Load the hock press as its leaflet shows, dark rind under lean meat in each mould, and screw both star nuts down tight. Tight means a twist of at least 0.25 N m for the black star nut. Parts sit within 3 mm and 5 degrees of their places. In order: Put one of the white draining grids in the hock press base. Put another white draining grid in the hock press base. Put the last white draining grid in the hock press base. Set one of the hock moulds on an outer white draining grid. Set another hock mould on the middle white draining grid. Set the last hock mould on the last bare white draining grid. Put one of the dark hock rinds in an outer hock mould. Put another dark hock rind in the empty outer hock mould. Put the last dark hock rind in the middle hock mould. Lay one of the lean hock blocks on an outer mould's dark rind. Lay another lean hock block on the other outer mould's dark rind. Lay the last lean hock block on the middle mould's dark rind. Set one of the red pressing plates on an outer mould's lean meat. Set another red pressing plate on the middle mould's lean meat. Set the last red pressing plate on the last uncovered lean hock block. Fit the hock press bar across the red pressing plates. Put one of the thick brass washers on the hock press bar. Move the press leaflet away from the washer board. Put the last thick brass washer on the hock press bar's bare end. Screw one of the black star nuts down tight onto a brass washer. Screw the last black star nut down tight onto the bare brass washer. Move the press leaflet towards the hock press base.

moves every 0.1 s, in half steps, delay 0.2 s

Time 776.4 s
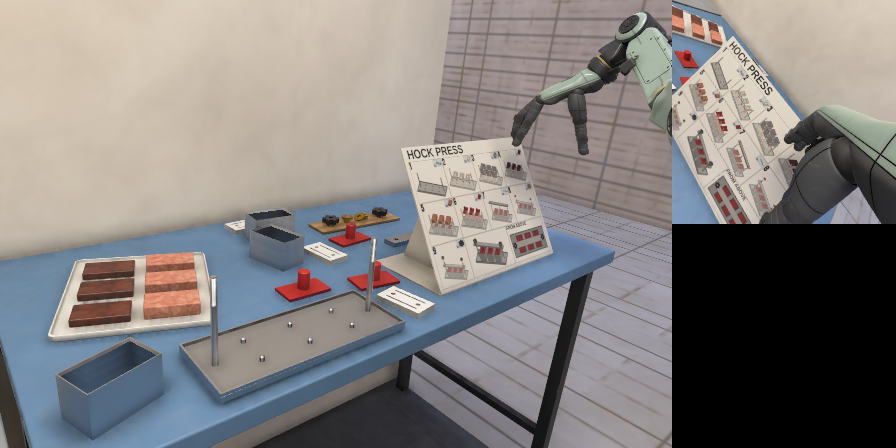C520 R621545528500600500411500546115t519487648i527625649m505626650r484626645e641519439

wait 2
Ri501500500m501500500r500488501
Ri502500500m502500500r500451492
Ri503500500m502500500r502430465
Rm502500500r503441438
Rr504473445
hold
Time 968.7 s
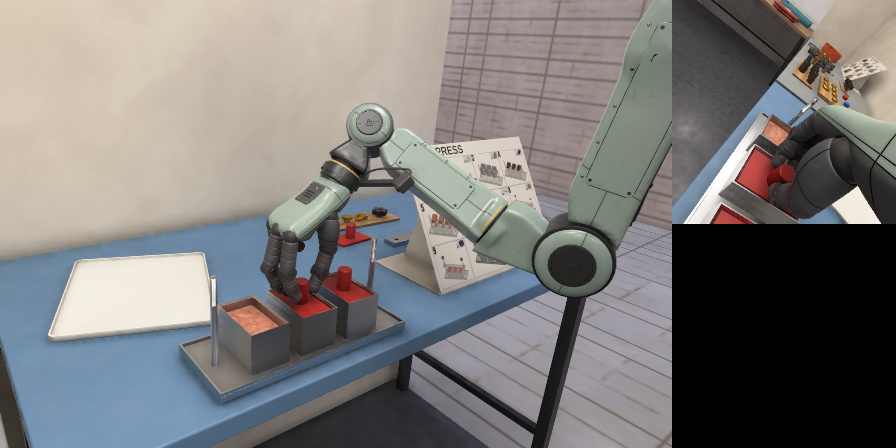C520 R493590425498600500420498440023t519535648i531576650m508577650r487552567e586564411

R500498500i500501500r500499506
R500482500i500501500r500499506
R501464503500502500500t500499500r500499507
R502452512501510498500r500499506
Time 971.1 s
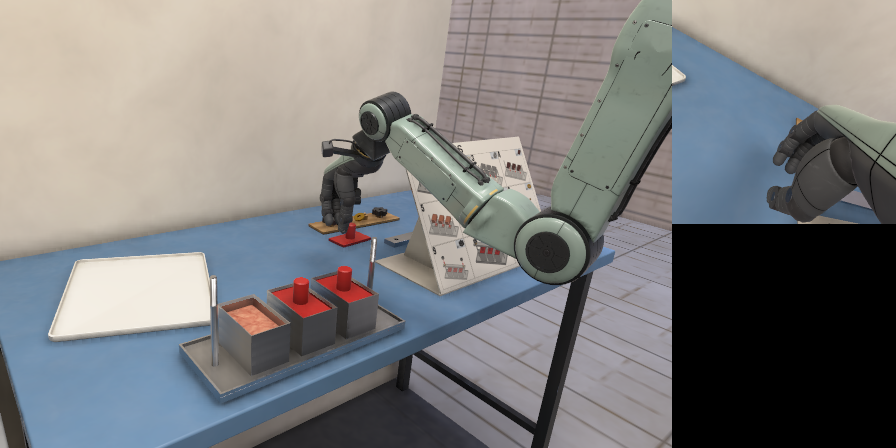C520 R508587498500600501475499597027t519533648i531579650m508579650r487549580e581563419

R513514577501560498500
R513514577501558498500
R513514577503558499500
R514514575503558499500
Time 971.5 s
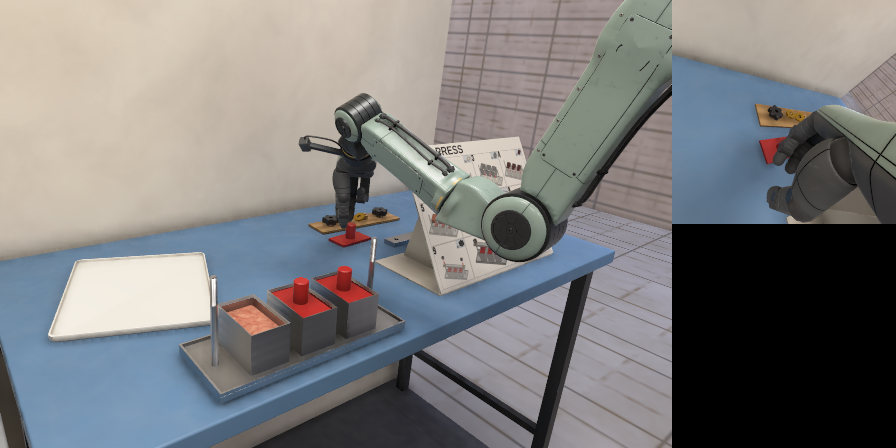C520 R511590515500600500520499598027t519533648i531579650m508579650r487549580e570558430

R515512573501558498500
R513510568501552498500
R511510561501546498500
R509508545503536499500
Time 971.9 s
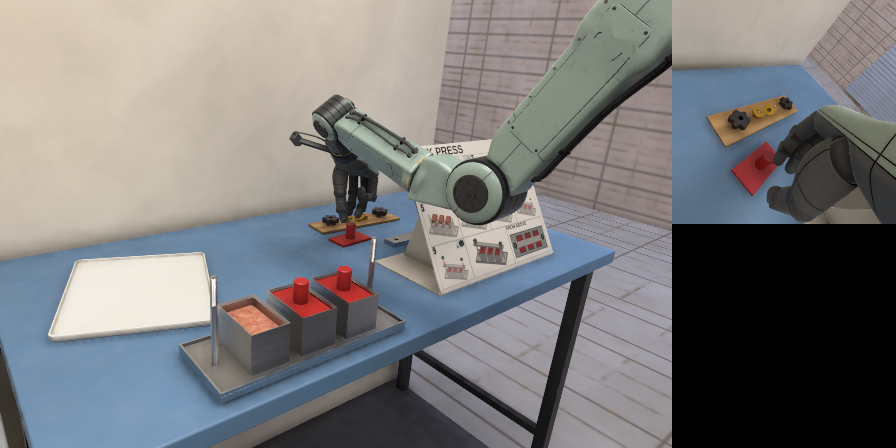C520 R514593532501600501559499581027t519533648i531579650m508579650r487549580e559548444

R507504531503524499500
R504500517500512500500
R500498504500504500500
hold
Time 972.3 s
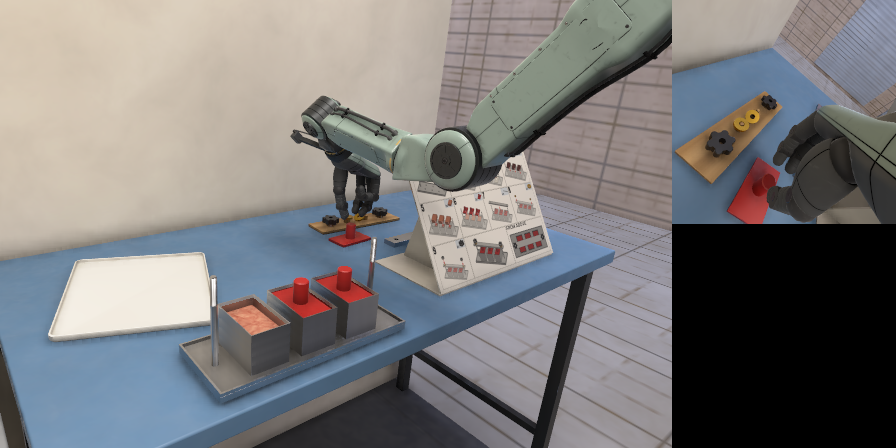C520 R516594539501600501574498567027t519533648i531579650m508579650r487549580e554541452

hold
R498520499t500498500i500503500m500502500
R497538501t500496500i500504500m500504500
R500542500
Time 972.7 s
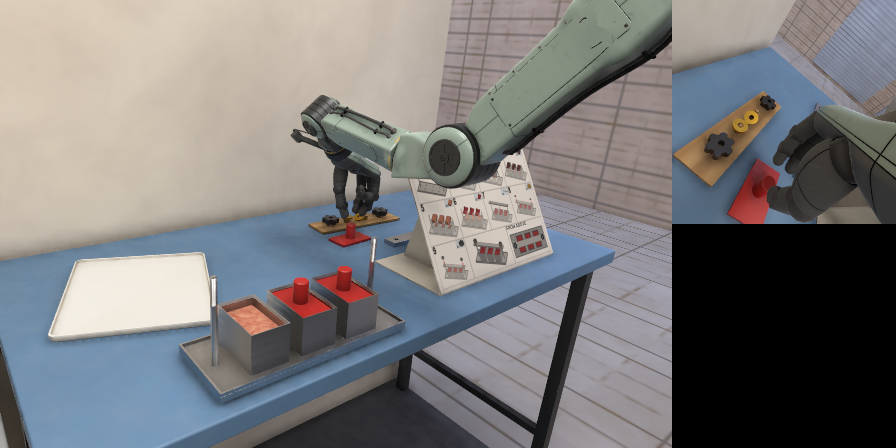C520 R516596539502600501574498567028t519532648i531579650m508580650r487549580e554540452

R500538500501500503500
R500530500
R500520500
R500510500
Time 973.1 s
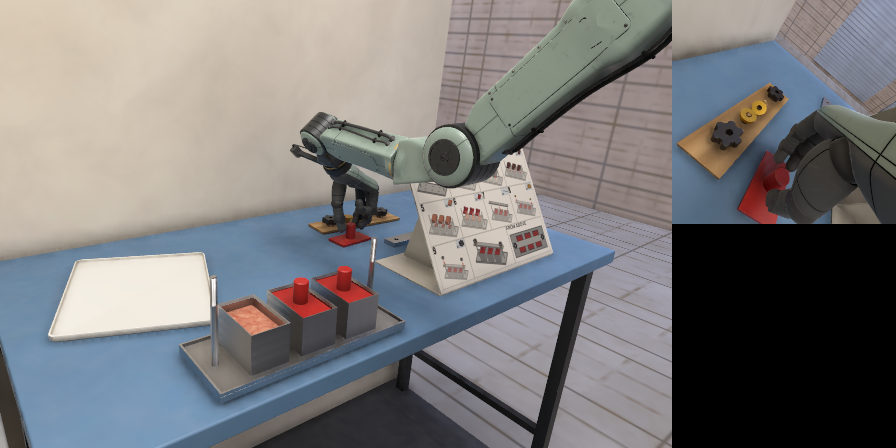C520 R515604539501600501574499567035t519529648i531583650m508583650r487549580e554540452

hold
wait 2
Rt501504500i500497500m500497500
Rt501507500i500493500m500493500
Rt501510500i500490500m500490500
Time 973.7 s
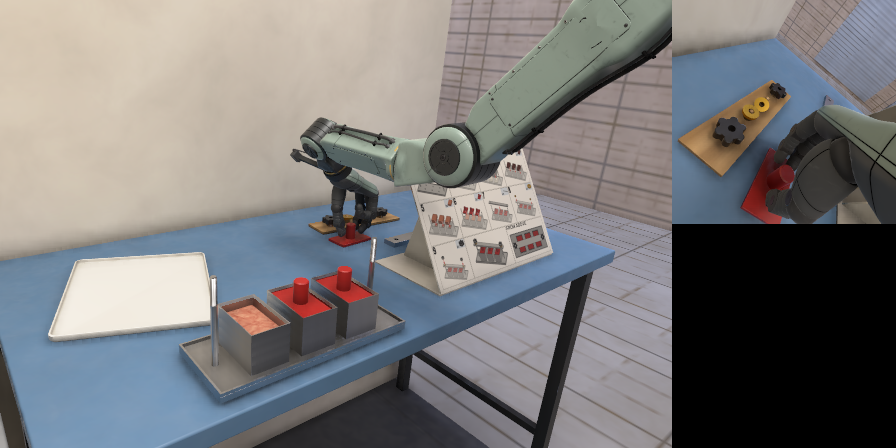C520 R515606539501600501574499567035t519529648i531583650m508583650r487549580e554540452

Rt500504500i500495500m500495500
Rt500503500i500495500m500495500
Rt500503499i499498499m500498499
Rt501513496i499493498m500493497r500500497
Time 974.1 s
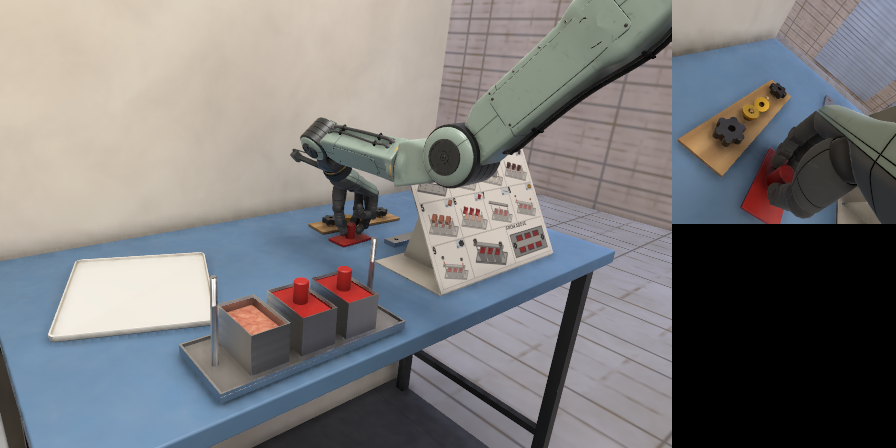C520 R515606539501600501574499567019t520537649i531574650m508575650r487549580e554540452

Rt501516495i499493497m500493496r500500496
Rt501518494i499492497m500491496
Rt501518494i498492497r500500497
R500498500t502519494i498491497m499490496r500500497
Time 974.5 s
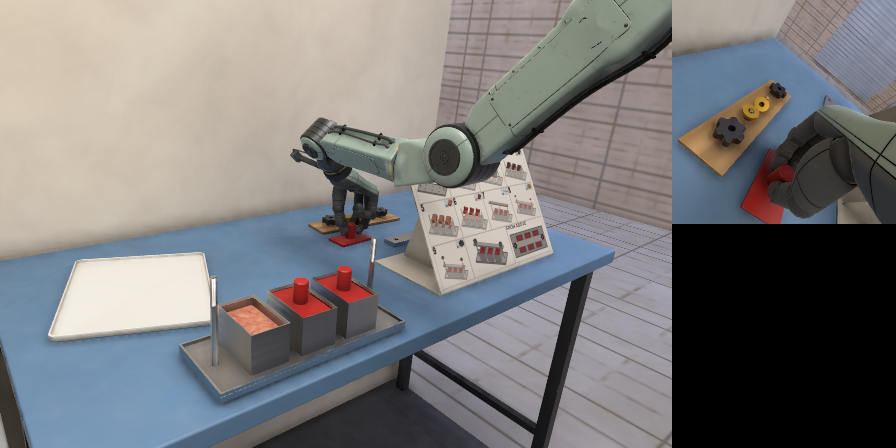C520 R515606539501600501574499567015t520539648i531571649m508574649r487549576e554540452

R500496500r500500497
R499486497500498500500r500500497
R498472495r500501497
R493462480500494500500
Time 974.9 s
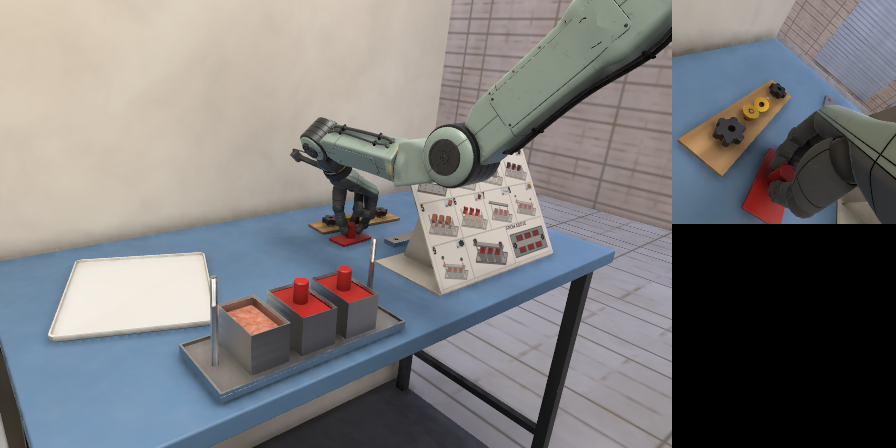C520 R515605539501600501574499567014t520539648i531571649m508574649r487549573e554541452

R487462453500484500500t502520493m500489496r500501497
R480468429500476500500t502523492i498489497m500488495
R475472414501472498500t502526490i498488496m499486494r500501498
R472474406499468497500t503527489i498487495r499502498
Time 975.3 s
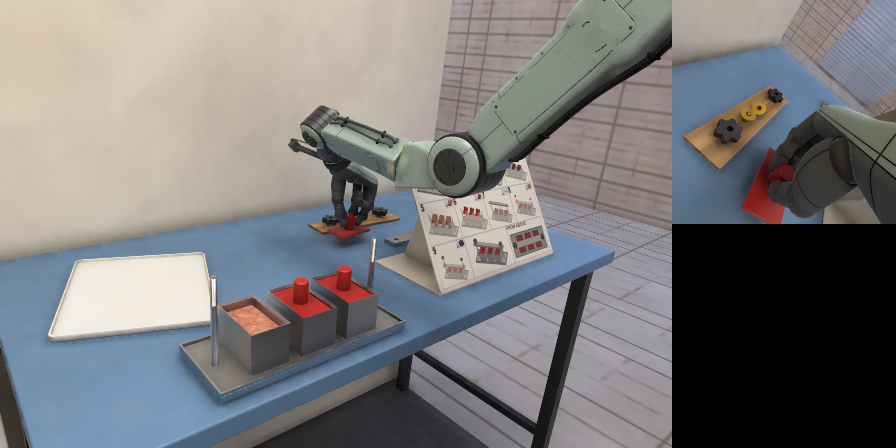C520 R513597532500600502568499573014t520539648i531571649m508574649r487550569e557547444

R469476403498466499500t503526490
R469478403498468499500t503524491i498488496
R472478402498468499500
R472478402498466499500t502522492i497489496m500488495
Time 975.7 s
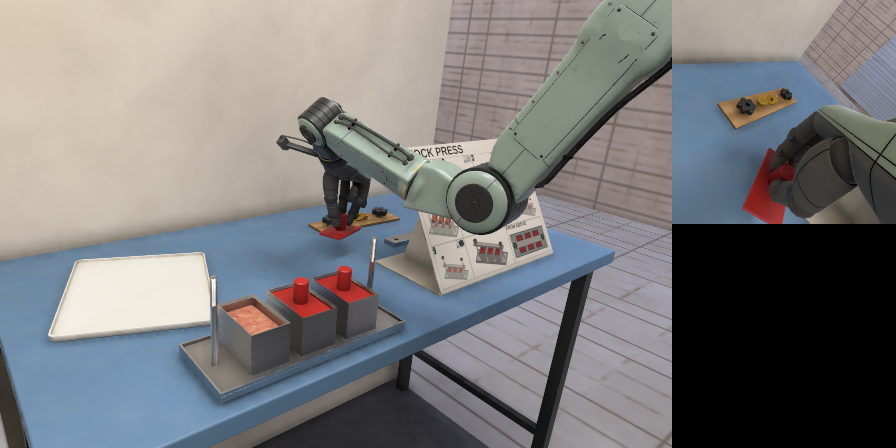C520 R507591511500600502548498588012t520540647i531571649m507573649r486552567e563555430

R472478402498466499500t502521493i497490496
R470478401497468501500t502520493m501489495
R470478401497468501500t502519494i498490497
R470478401498466499500i499491497
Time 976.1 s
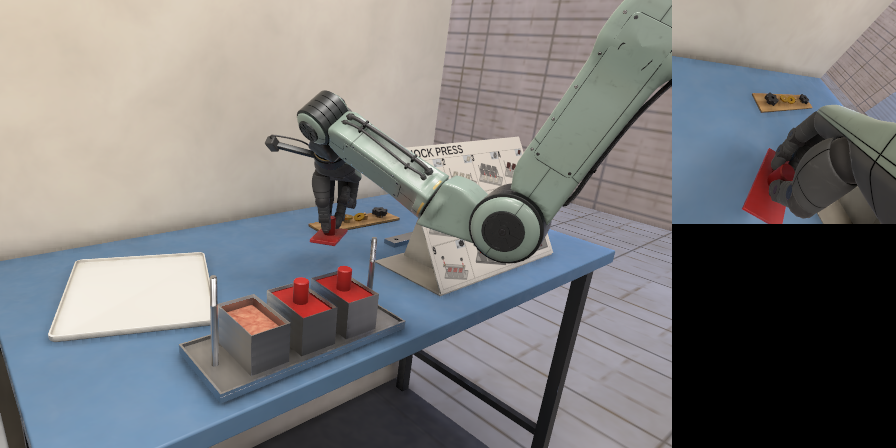C520 R500586490500600502525498597013t519540648i530571649m507573649r486552567e569560419

R470476401498466499500
R469478403498466499500t502519494m499490496
R469478403497466501500
R470478401497468501500t502517494i498493497
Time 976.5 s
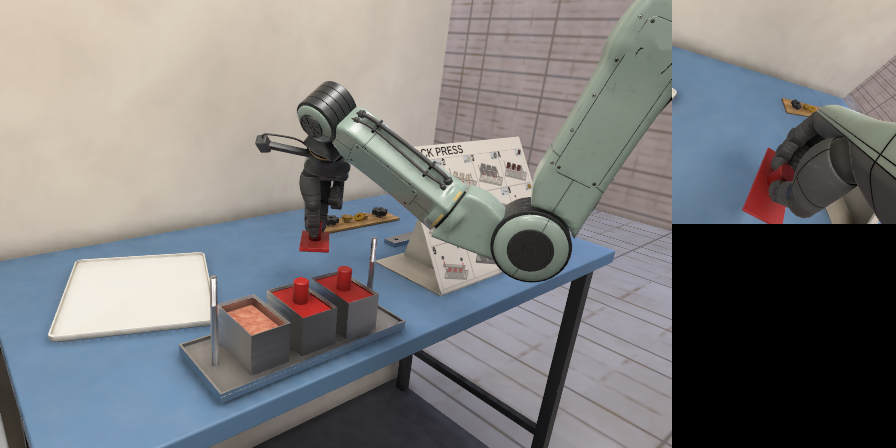C520 R494581468500600502500498600013t519539648i531570649m508573649r486552567e572561412

R470476401498468499500m500491496
R469476403498466499500
R469476403497466501500t502519493i498491497m500489495
R470478401497466501500t503522493i498490497m500488495
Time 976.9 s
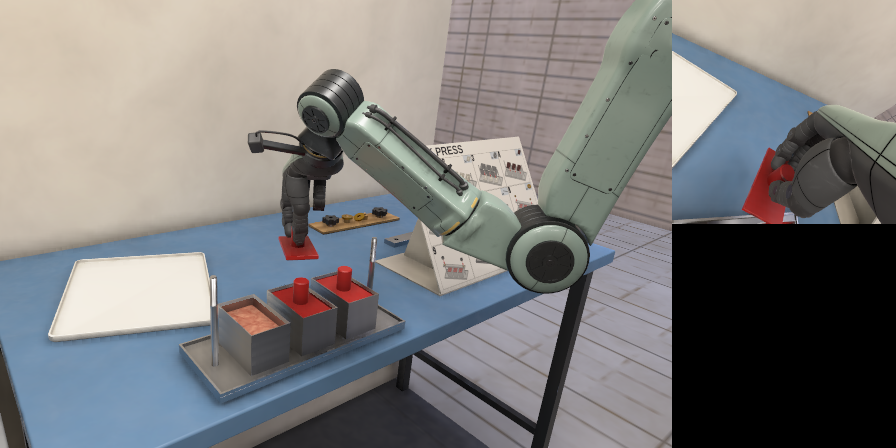C520 R487576446500600502475498597013t519540648i531571649m507573649r486552567e573562406

R470482401498466499500t503523492i498489496
R470496405498468499500m500487494
R472514412497470501500t502522492m500488494
R478534432497476501500t502520493i497490497m500488495
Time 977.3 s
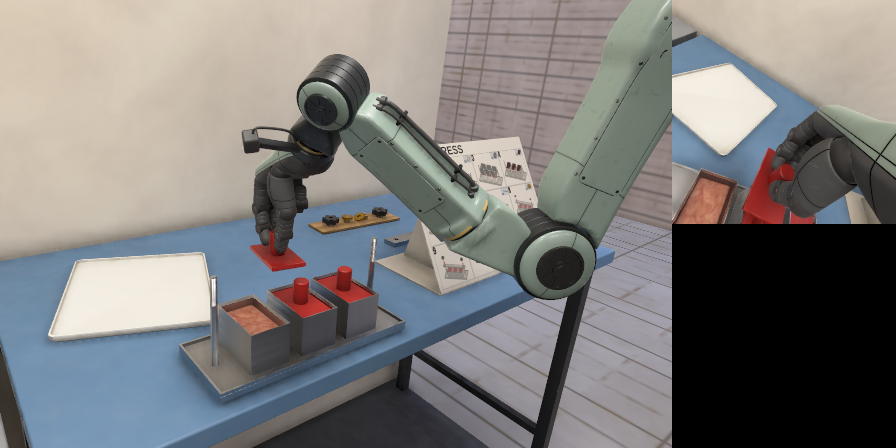C520 R480572424499600502451498587013t520540648i531571649m508573649r486552567e572562402

R487548458498486499500i497491497
R493550480497492501500t502519493m499489495
R497542492t502519494
R501526498t502518494
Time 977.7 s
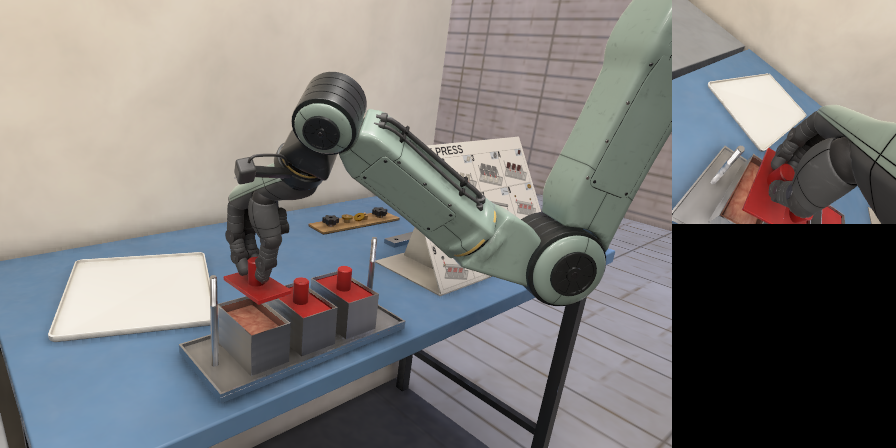C520 R476580411500600501438499579013t520540648i531571649m508573650r486552567e575562400

R500510500500500500500
hold
hold
R499504502501506503500
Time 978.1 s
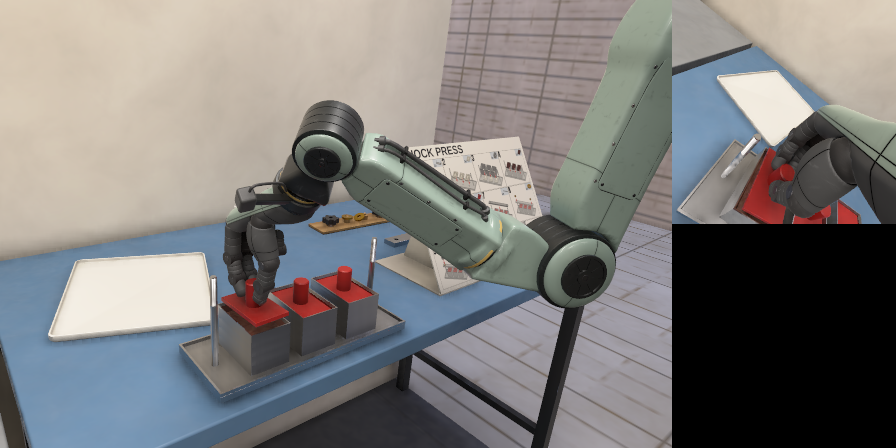C520 R476585411499600501438499578013t520540648i530571649m507573649r486552567e577563400

R499508502500512504500
R500510500
R499512502
R500510506500502500500
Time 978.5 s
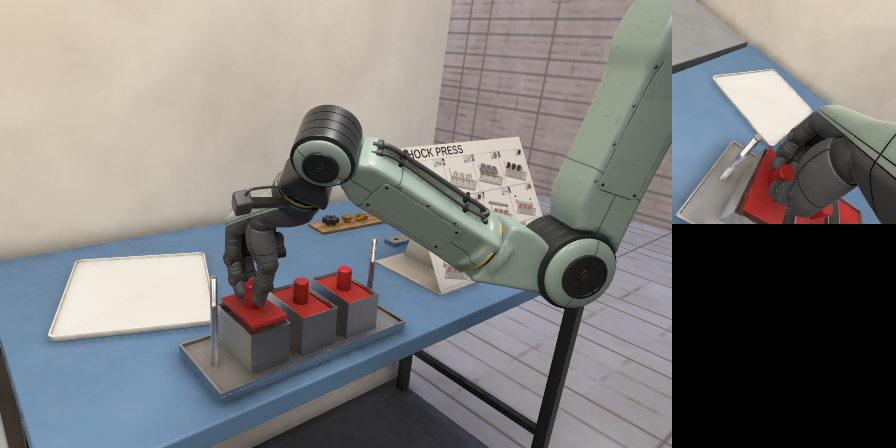C520 R476586411497600501442498581013t520540648i530571649m507573649r486552567e577563400

R500506511
R494502504
R488502493t502520493
R495504487
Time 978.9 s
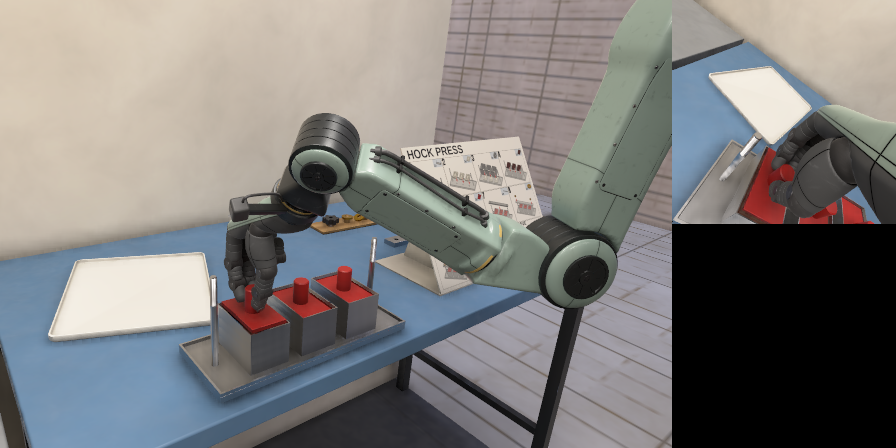C520 R476588412497600501443498582013t519539648i530570649m507573649r486552567e577563400

R506504485
R513502495t503521493
R515500506
R505504509
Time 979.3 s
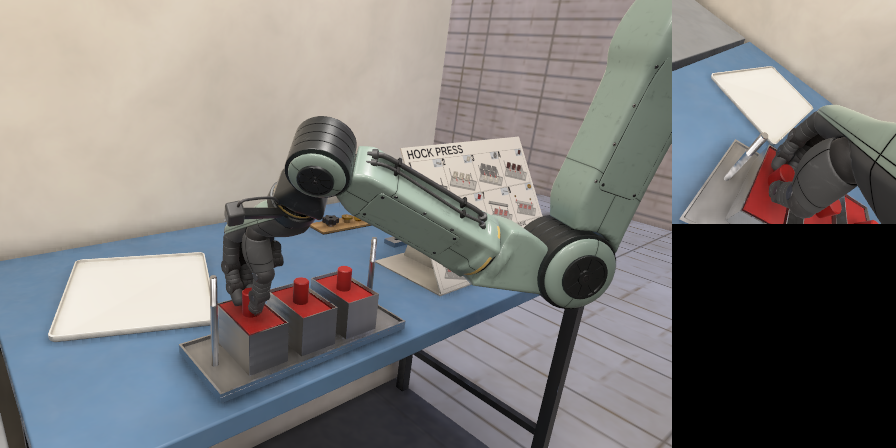C520 R476588410497600501443498582013t519539648i530571649m507573649r486552567e578563400

R491506505
R490506502
R496506500
hold
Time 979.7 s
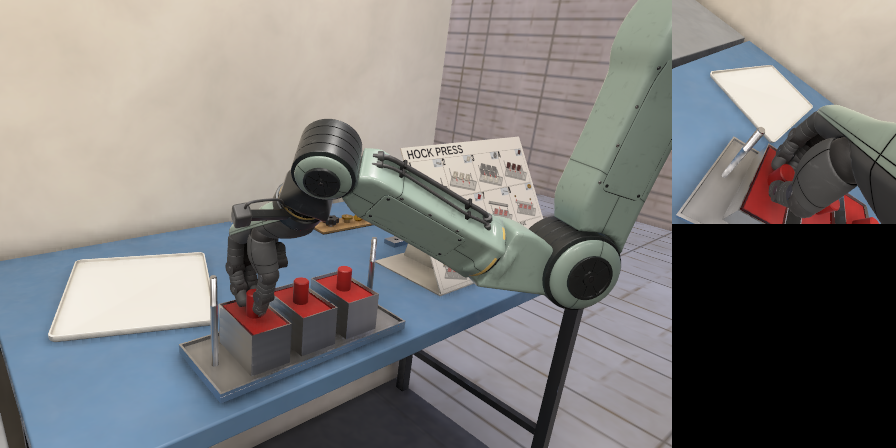C520 R476589411498600501443498582013t519540648i530571649m507573649r486552567e578563400

R503500499
hold
hold
Rt501516495i499493498m500492497
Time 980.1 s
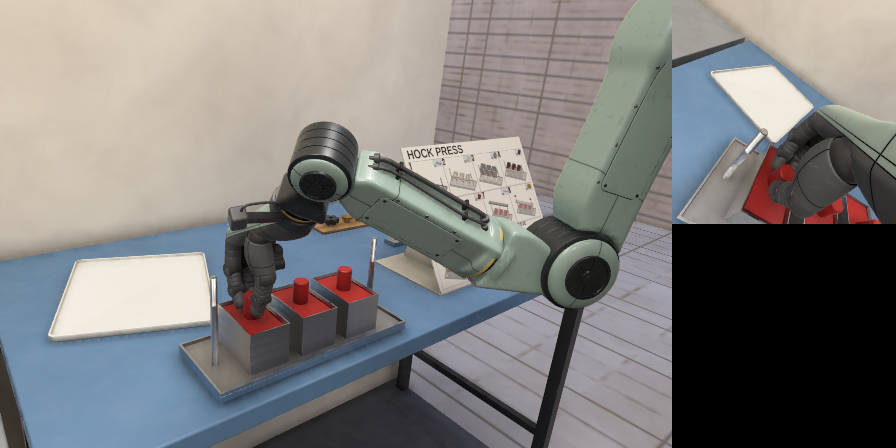C520 R476590411497600501443498582013t520540648i530571649m507573649r486552567e578563400

Rt500505499i500497499m500497499
Rt500499500i500501500m500501500
hold
Rt500499500i499501500m500501500
Ri499501500
Rt500497500i500503500m500503500
Rt500497500i500503500m500504500
Ri500503500
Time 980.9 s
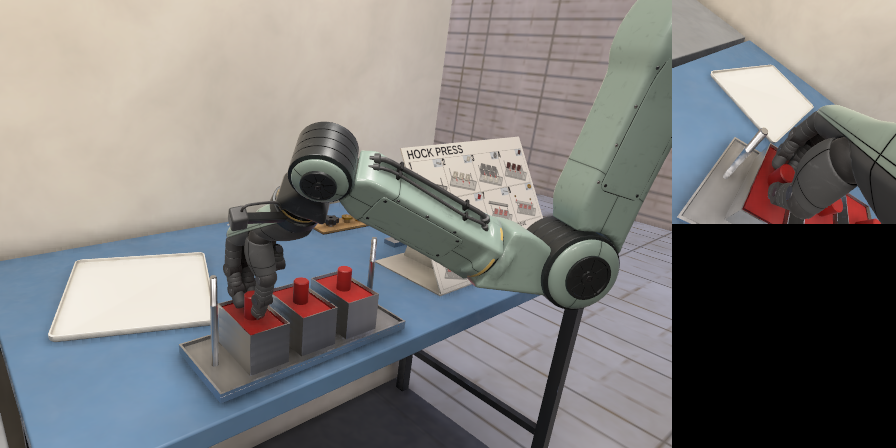C520 R476590411498600501443498582019t519537648i530574650m507576650r486552567e578563400

Ri500503500m500501500r500499503
R500498500t500499500m501500500r500499506
R500484500i500502500r500499506
R500466500r500499506
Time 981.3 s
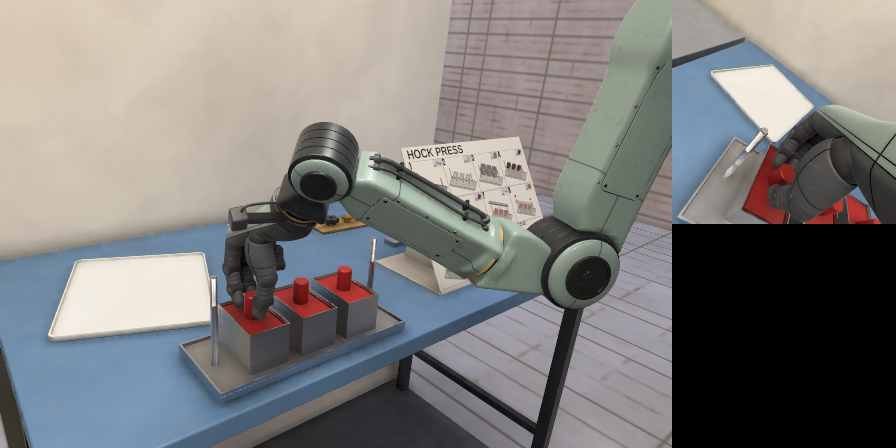C520 R476590411498600501443498582025t519535648i530578650m507579649r486551570e578563400

R500456500r501499506
R500454500r501498505
R500472500m500501500r501498504
Rr500499502
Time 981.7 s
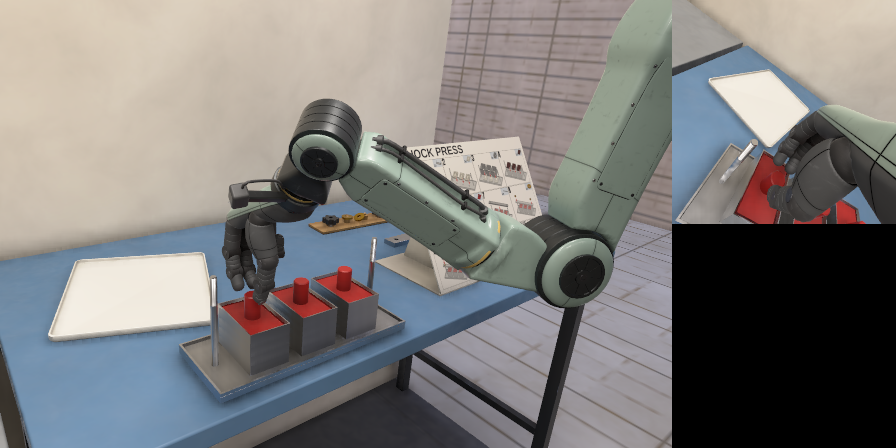C520 R476581411497600501443498582026t519534648i530579650m508579649r487549578e575562400

R500500500
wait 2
R500494500e502494501
R500480500e502480501
R500468500e502468501
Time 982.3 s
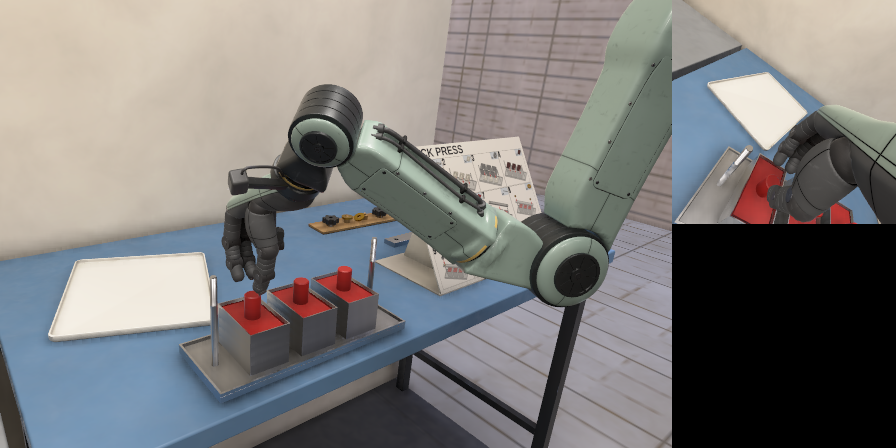C520 R476580411498600501443498582026t519534648i530579650m508580649r487548580e574562400

R500458500e500460500
R500448500e496456500
R500450500e497458501
R500456500e500460500
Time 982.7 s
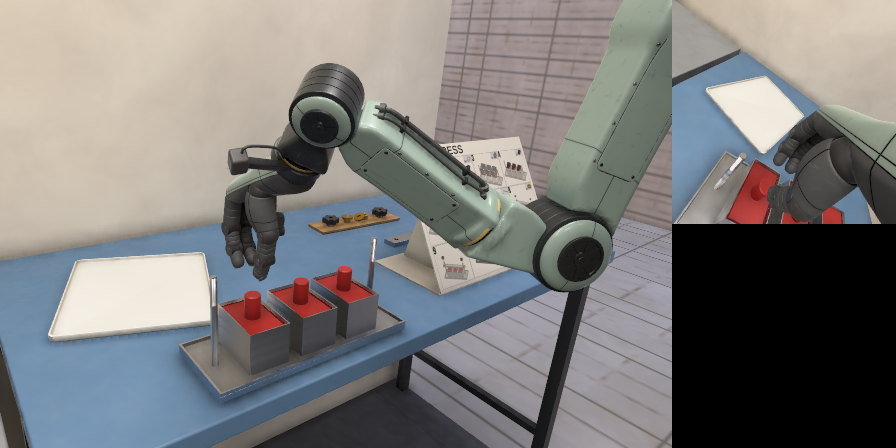C520 R476571411497600501443498582026t519534648i530579650m508580649r487548580e574553400

R500460500e502460501
R500458500e500458500
R500458500e502458501
R500458500e502458501
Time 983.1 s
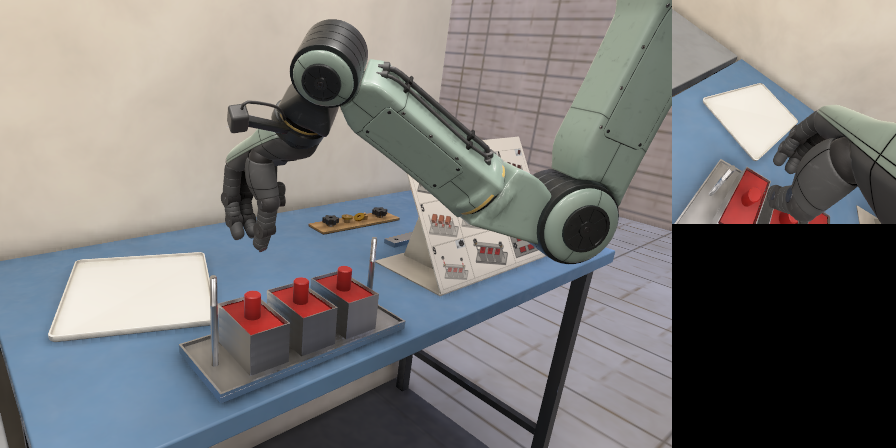C520 R476561411497600501443498582026t519534648i530579650m508580649r487548580e573544400

R500460500e502458501
R500458500e500458500
R502458501e500460500
R500464500e502462501
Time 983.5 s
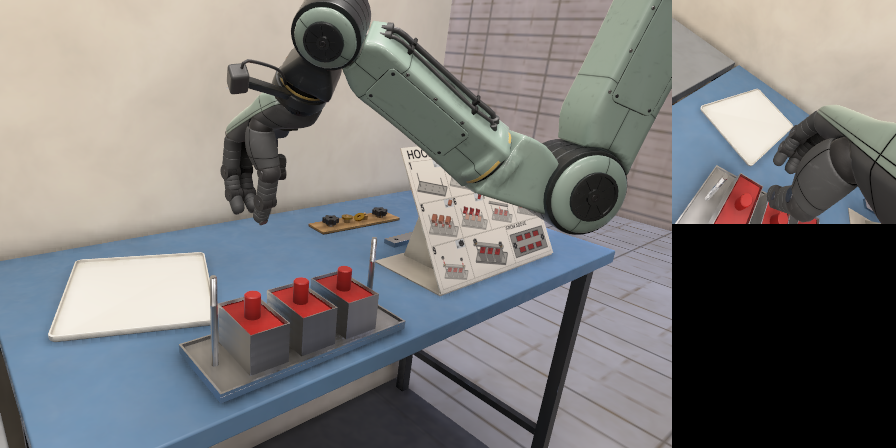C520 R476552411497600501443498582026t519534648i530579650m508580649r487548580e573534400

R500474500e506462500
R500486500e506478500
hold
hold
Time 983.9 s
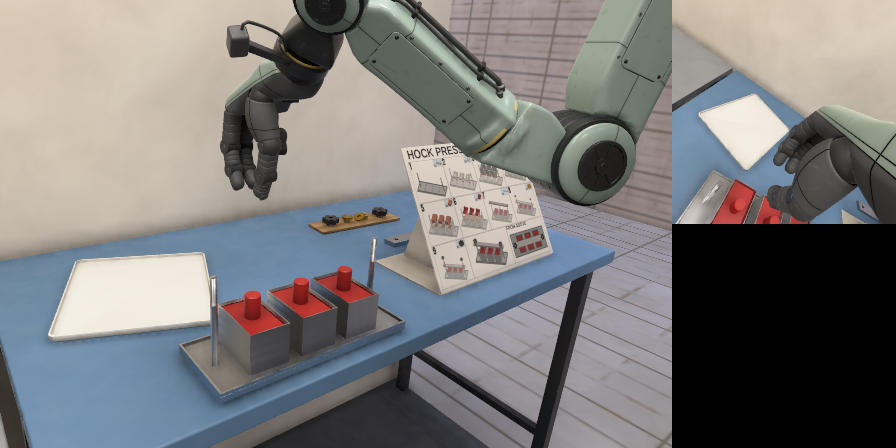C520 R476545411497600501443498582026t519534648i530579650m508580649r487548580e574527400

hold
hold
B501500499
B504500492
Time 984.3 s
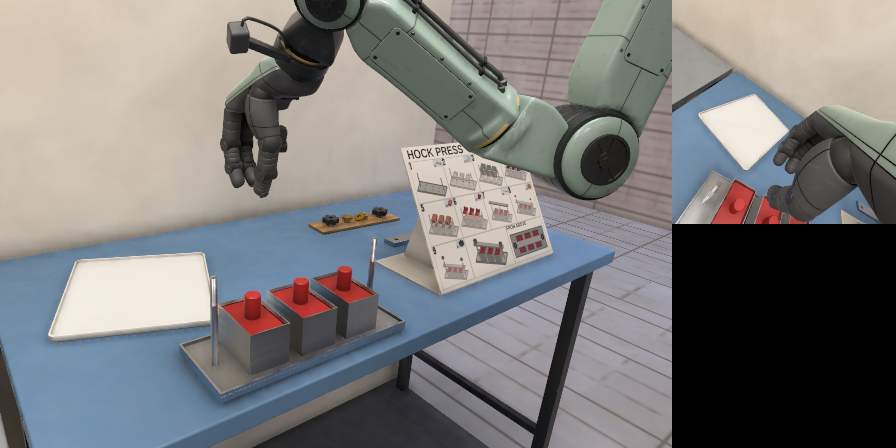C520 R476545411497600501443498582026t519534648i530579650m508580649r487548580e574527400

B510500480
R498500504 B516500468
R499502508 B521499458
B525499450
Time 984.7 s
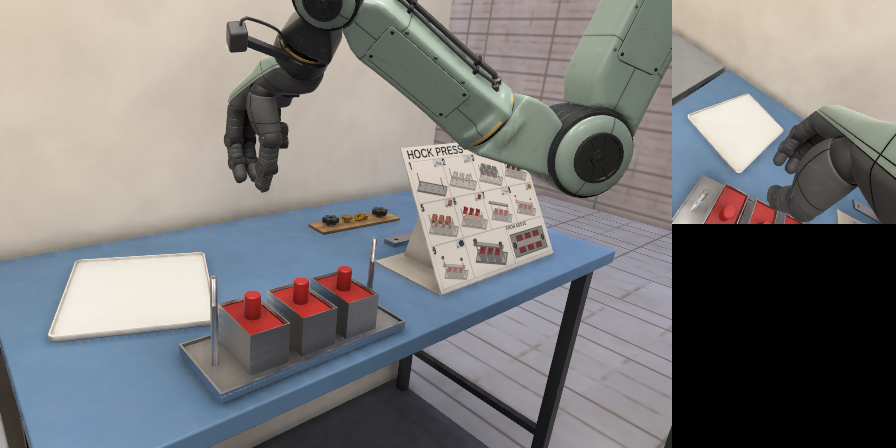C520 R475545421497600502448497585026t519534648i530579650m508580649r487548580e573527405

R501500504 B528499446
B529499443
B528498442
B527499445
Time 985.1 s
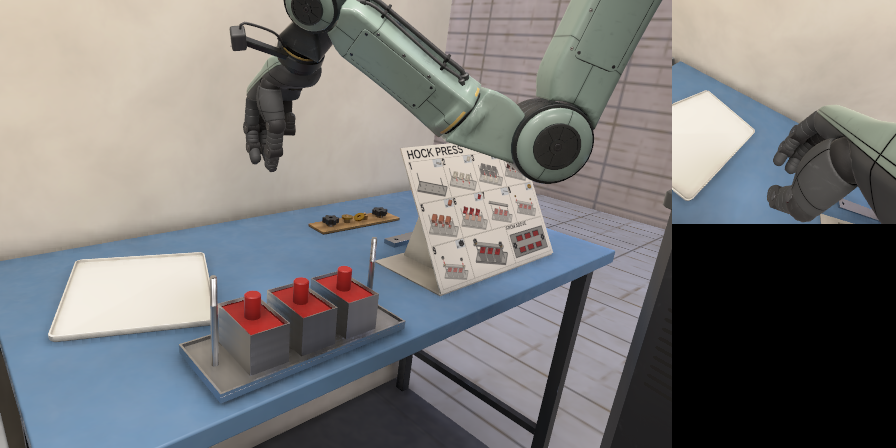C520 R476545455498600501462498593026t519534648i530579650m508580649r487548580e570527422

B525499453
B521499460
B515499469
R500498496 B509500481
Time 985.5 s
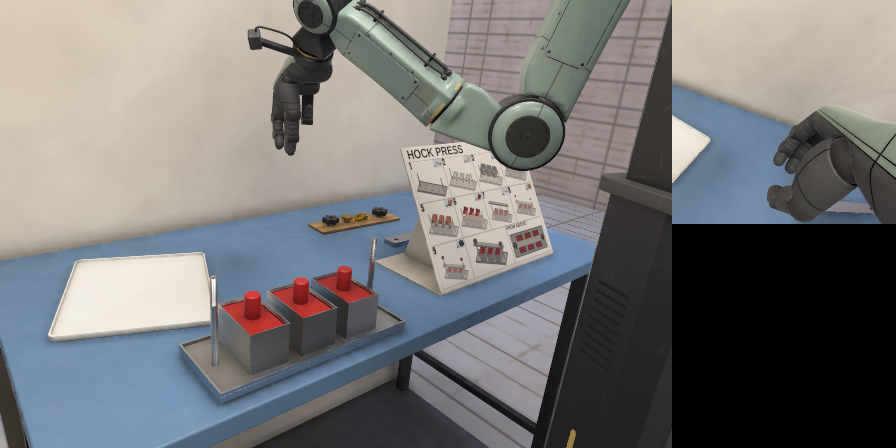C520 R482545484498600501477498597026t519534648i530579650m508580649r487548580e570527437

R500498494 B503500492
hold
hold
hold
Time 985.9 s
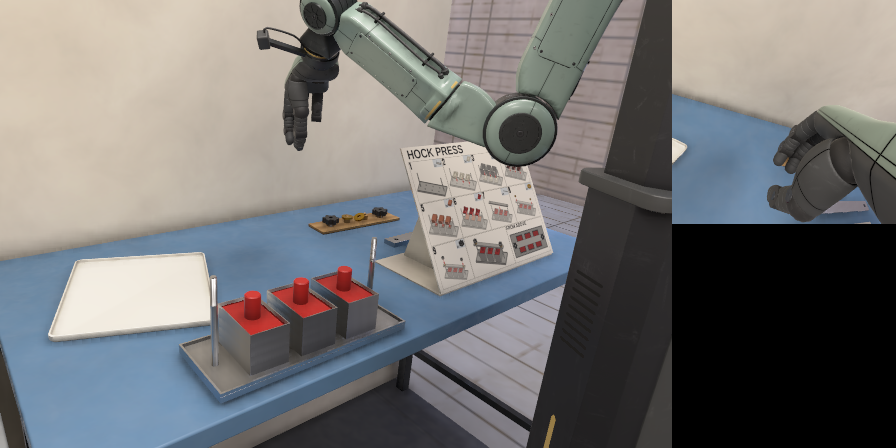C520 R484545490498600502480498598026t519534648i530579650m508580649r487548580e570527440

R500500502
hold
hold
hold
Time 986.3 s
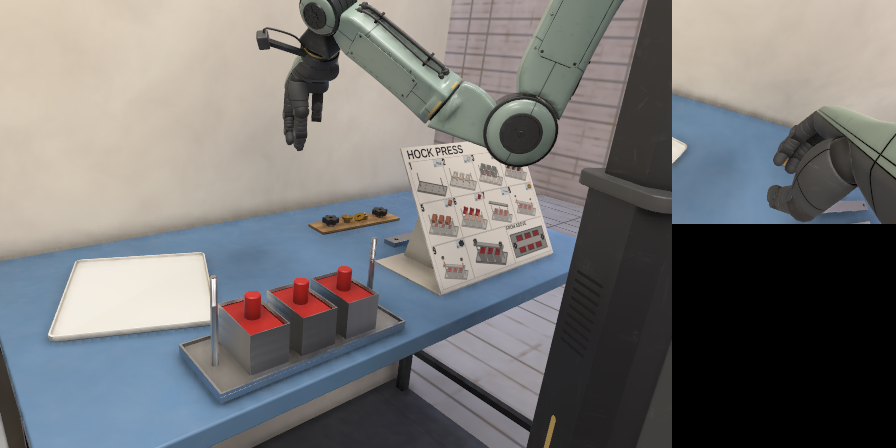C520 R484545490498600502480498598026t519534648i530579650m508580649r487548580e570527440

E491499
E467496
E435493
E402490
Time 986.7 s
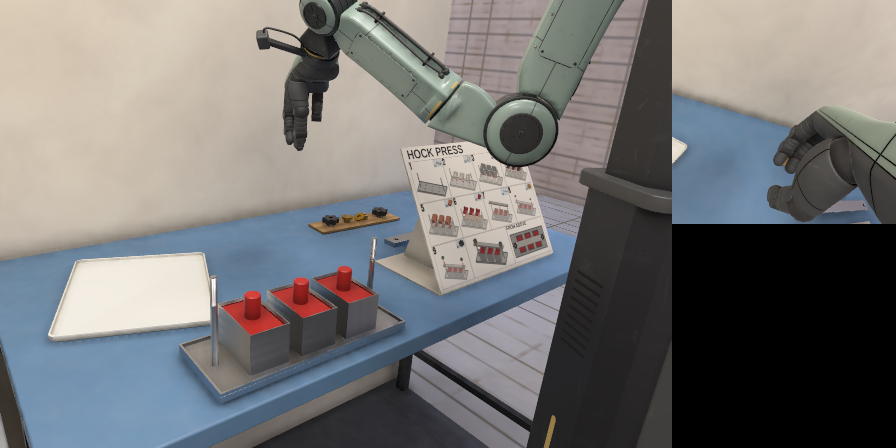C520 R484545490498600502480498598026t519534648i530579650m508580649r487548580e570527440

E379487
E368486
E373487
E392489
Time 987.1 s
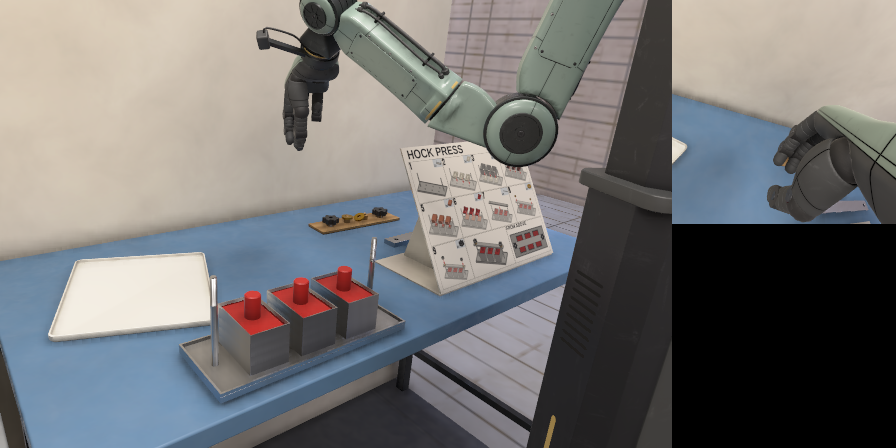C520 R484545490498600502480498598026t519534648i530579650m508580649r487548580e570527440

E425492
hold
hold
hold
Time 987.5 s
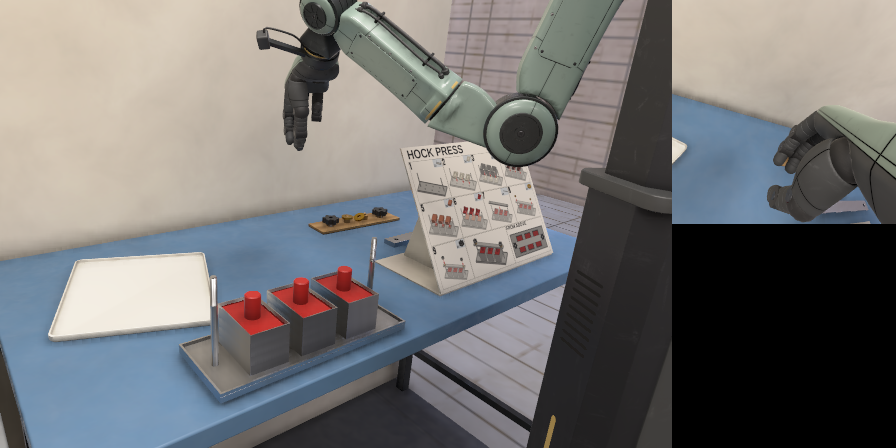C520 R484545490498600502480498598026t519534648i530579650m508580649r487548580e570527440

hold
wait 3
Rt500498501i500502501m500499500
Rt500490503i499512503m499490494
Rt500474503i497528503m498476475
